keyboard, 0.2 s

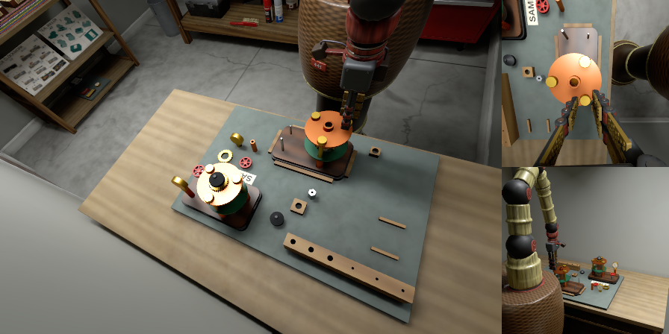R 149 479 392, 0 100 0, 41 0 91, 29. Base. Camera 668, -16 85 50, 98 19 0

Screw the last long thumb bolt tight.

> d1 f3 q23
